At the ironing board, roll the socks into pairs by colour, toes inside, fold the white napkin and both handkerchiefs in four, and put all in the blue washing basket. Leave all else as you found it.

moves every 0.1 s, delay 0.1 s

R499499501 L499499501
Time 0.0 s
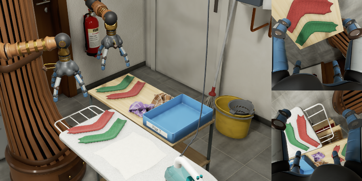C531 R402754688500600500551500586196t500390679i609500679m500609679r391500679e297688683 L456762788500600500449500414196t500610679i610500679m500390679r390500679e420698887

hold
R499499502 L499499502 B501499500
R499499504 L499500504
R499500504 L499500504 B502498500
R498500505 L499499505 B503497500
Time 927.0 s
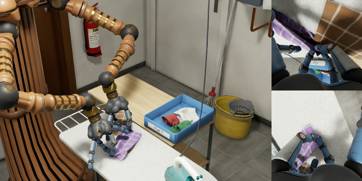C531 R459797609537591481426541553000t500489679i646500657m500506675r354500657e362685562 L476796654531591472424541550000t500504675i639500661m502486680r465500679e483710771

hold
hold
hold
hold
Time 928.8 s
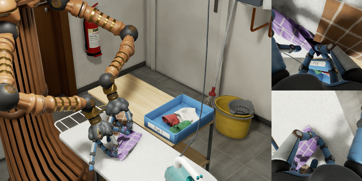C531 R461798608537591480426542553016t500478679i646500657m500514679r354500657e364686563 L477797654532591472424542550000t500504675i639500661m502486680r465500679e482710771

Rt500491499
Rt500490499
Rt500488500
Rt500487501
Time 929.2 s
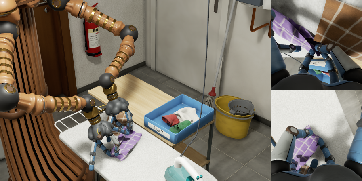C531 R461798608537591480426542553028t500466678i646500657m500514679r354500657e364686563 L477797654532591472424542550000t500504675i639500661m502486680r465500679e482710771

hold
hold
hold
hold
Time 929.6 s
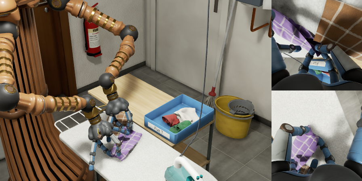C531 R461798608537591480426542553039t500455679i646500657m500514679r354500657e364686563 L477797654532591472424542550000t500504675i639500661m502486679r465500679e482710771

Lt500510504m498494501
hold
Lm499494501
Lm500494500
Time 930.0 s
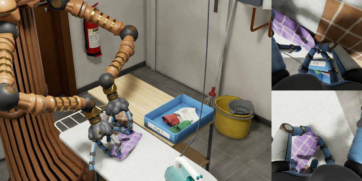C531 R461798608537591480426542553039t500455679i646500657m500514679r354500657e364686563 L477797654532591472424542550012t500514679i639500661m500482680r465500679e482710771

Lm500494500
Lm500494500
Lm500494500
Lm500494500
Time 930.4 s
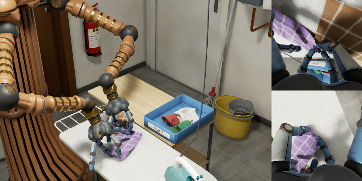C531 R461798608537591480426542553039t500455679i646500657m500514679r354500657e364686563 L477797654532591472424542550019t500514679i639500661m500476680r465500679e482710771

Lm500494500
Lm500494500
Lm500494499
Lm500494499
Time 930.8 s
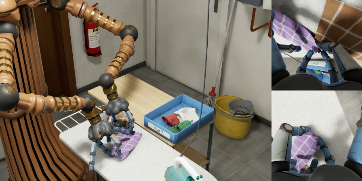C531 R461798608537591480426542553039t500455679i646500657m500514679r354500657e364686563 L477797654532591472424542550026t500514679i639500661m500469679r465500679e482710771

Lm500494499
R498499502 L497499502m500493500e501498499
R495498503 L495498503m500492500e501498499
R490497505 L491495504m500492501e501499500
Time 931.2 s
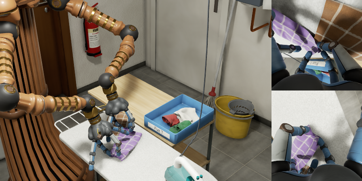C531 R460798608537591480426542553039t500455679i646500657m500514679r354500657e363686563 L476797654532591472424542550034t500514679i639500661m500461678r465500679e483710771

R487496506 L488493506e500500501
R486493506500500501500 L487490506e501498501
R487489505501500502500 L488487505501500501500
R489485505502500502500 L490484504502500503500m500499500
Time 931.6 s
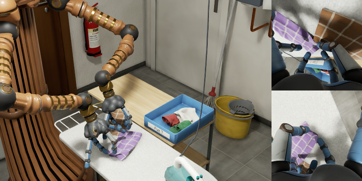C531 R454795611536591481426541554040t500455679i646500657m500514679r354500657e360684561 L471793656532591473424541550039t500514679i639500661m500456679r465500679e483709772

R491481504502500503500 L492482503502501503500
R495481503502500504500 L493483505502502503500
R499481502502501504500 L494484507503503504500e506487501
R500482502503502504500 L495484509504504504500
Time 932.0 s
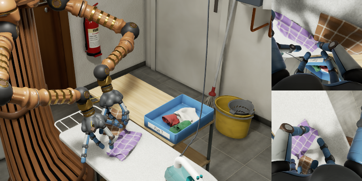C531 R452787612532593484425535555040t500455679i646500657m500514679r354500657e360676560 L468786658526593475423536553039t500514679i639500661m500455679r465500679e485704772

R501483502504502505500 L495484511504504504500
R501484502504502505500 L494485512504505505500
R503483502503503504500 L496485512503505505500
R503484503503503505500 L497485513503505504500
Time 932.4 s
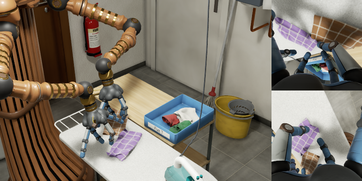C531 R452780612525596488425527560040t500455679i646500657m500514679r354500657e362669560 L466779663518596479425528561040t500514679i639500661m500455679r465500679e487699776

R504484504503502505500 L497486515504505504500e505486507
R505484504503502504500 L498486517504505505500e505485508
R505485504503503504500 L498487518504505505500
R506487504503502504500 L499489517504504504500
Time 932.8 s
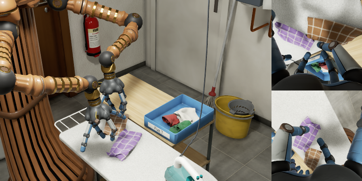C531 R454774613518598492426519564040t500455679i646500657m500514679r354500657e366664560 L464773670510598483429519568040t500514679i639500661m500455679r465500679e490694780

R506488505503502504500 L500491515503503503500
R504492504502501503500 L500494512502503503500
R502495502501500502500 L499496508
L499497504501500501500
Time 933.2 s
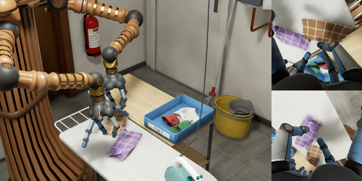C531 R456771614514599495426514566040t500455679i646500657m500514679r354500657e368662561 L464771675506599486431515571040t500514679i639500661m500455679r465500679e490692784

R500498501
hold
hold
hold
R499499502
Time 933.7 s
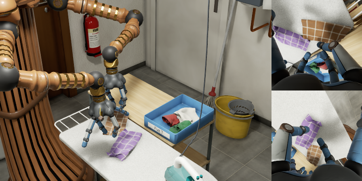C531 R457770614513599495426513566040t500455679i646500657m500514679r354500657e369662561 L464770675506599486431514571040t500514679i639500661m500455679r465500679e490691784

hold
R499499502
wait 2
Lt500508499m500507501r494500499
Lm500506501r490500502
Lt500508499m500506501r486500504
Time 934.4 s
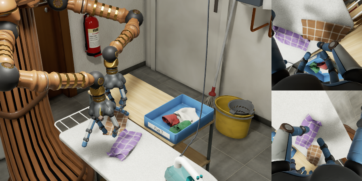C531 R457770615513599495426513566040t500455679i646500657m500514679r354500657e369662561 L464770675506599486431514571041t500518679i639500661m500458680r463500679e490691784

Lt500508499m500506501r486500503
Lt500508498m500506501r486500503
Lt500510499m500506501r486500502
Lt500513501m500506501r485500502
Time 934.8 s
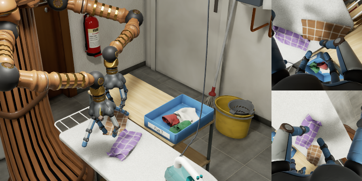C531 R457770615513599495426513566040t500455679i646500657m500514679r354500657e369662561 L464770675506599486431514571044t500528677i639500661m500465681r446500683e490691784

Lt500515502m500507500r485500501
Lt500516502m500508499r485500500
Lt500516502m500510497r485500500
Lt500517501m500509497r485500499
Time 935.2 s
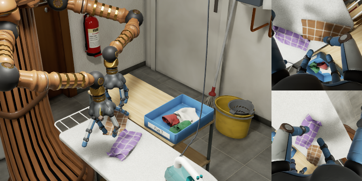C531 R457770615513599495426513566040t500455679i646500657m500514679r354500657e369662561 L464770675506599486431514571054t500546679i639500661m500473681r429500684e490691784

Lt500516500m500506498r485500499
Rt500485500m500506500 Lt500516499r485500498
Rt500483501 Lt500510499r485500497
Rt500483500 Lr485500497
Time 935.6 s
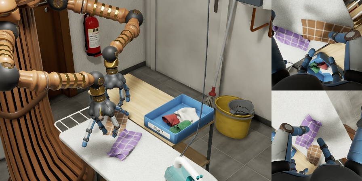C531 R457770615513599495426513566049t500448679i646500657m500516679r354500657e369662561 L464770675506599486431514571067t500567679i639500661m500480679r411500683e490691784

Rt500487500 Lr485500496
Lr485500496
Rt500495500 Lr486500495
Lr486500494
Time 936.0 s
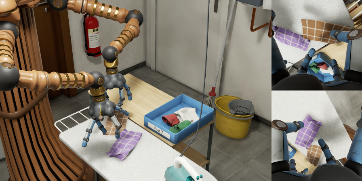C531 R457770615513599495426513566069t500431679i646500657m500520679r354500657e369662561 L464770675506599486431514571070t500570679i639500661m500480679r393500679e490691784

Lr486500494
Lr486500493
Lr486500493
Lr489500493
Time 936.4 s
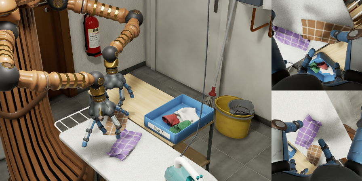C531 R457770615513599495426513566070t500431679i646500657m500520679r354500657e369662561 L464770675506599486431514571070t500570679i639500661m500480679r376500672e490691784

Lr490500493
Lr492500494
R500499502500501500500 Lr493500494
R500499502500503500500 L499499502500501500500
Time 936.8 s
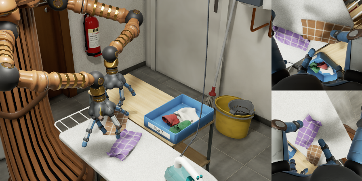C531 R457770615513599495426513566070t500431679i646500657m500520679r354500657e369662561 L464770675506599486431514571070t500570679i639500661m500480679r364500664e490691784

R500499502500504500500 L499499502500503500500
R500498502501508500500 L499498501501505500500
R501497502501512501500 L499497501501507500500
R502496503501515502500 L498496501501509500500
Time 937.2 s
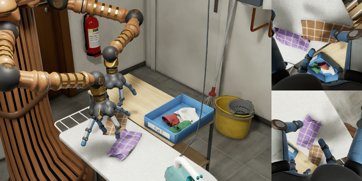C531 R457770615513599495433512573070t500431679i646500657m500520679r354500657e369663561 L464770675505599487435513575070t500570679i639500661m500480679r362500662e491690783

R504496504501517502500e512503504 L498496502502510500500e503490496
R505496506501518501500e513503504 L498496502502511500500e503489495
R506495507501518501500 L498496501502511500500
R507495508501518502500 L498496500502511500500
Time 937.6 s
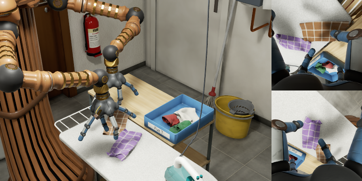C531 R459769616509599494455509589070t500431679i646500657m500520679r354500657e374665562 L464769675503599489448511585070t500570679i639500661m500480679r362500662e492686782

R508495507501518502500 L498495500501510500500
R508495509501518501500 L499495500501510500500
R509495510501518501500 L498495501502511500500
R509495510501517502500e517503507 L498495500502511500500
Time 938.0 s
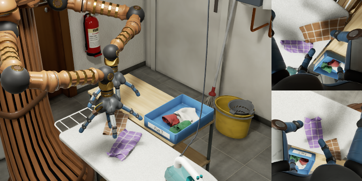C531 R463767619505600494482507598070t500431679i646500657m500520679r354500657e379668565 L463767675501600491463509593070t500570679i639500661m500480679r362500662e492683780

R510494510502517501500 L498494499502511500500
R512494512502517501500 L497494500502514500500e502489492
R513494515503516501500 L497495500502517500500
R517494518503515500500 L498494499502518500500
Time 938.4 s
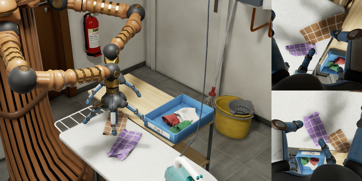C531 R468765624501600497508503600070t500431679i646500657m500520679r354500657e386669567 L462765674500600494483506598070t500570679i639500661m500480679r362500662e493679776

R518494520503515500500 L498494498502517500500
R518494520502514500500 L498494498502516499500
R516495518502512500500e519503511 L498495499502514499500
R511496514502508499500 L498496500501509500500
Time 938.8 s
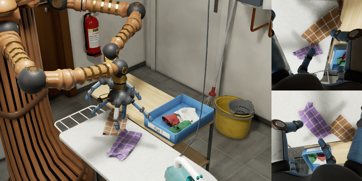C531 R476762632500600501531499595070t500431679i646500657m500520679r354500657e394672572 L462762673500600497509503600070t500570679i639500661m500480679r362500662e493675772

R507497508501505499500 L498497500500505500500
R502498505
L499499501500501500500
hold
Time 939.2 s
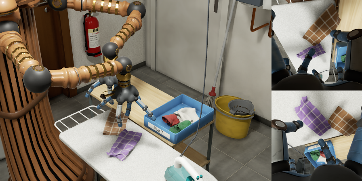C531 R479762635501600502537498593070t500431679i646500657m500520679r354500657e395672573 L461762673499600498516502599070t500570679i639500661m500480679r362500662e493675772

hold
hold
hold
R499501501 L499501501
R499505501e503508502 L499506501e500504498
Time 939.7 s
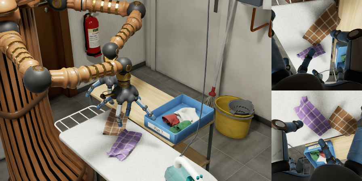C531 R479762635501600502537498593070t500431679i646500657m500520679r354500657e395672573 L461762673499600498517502599070t500570679i639500661m500480679r362500662e493675772

R500512501e503514502 L499513501e500511498
R500518501e503520502 L499518501e500519499
R500523501e503524502 L500523502e500524500
R499526502e502527502 L500526502e499527500
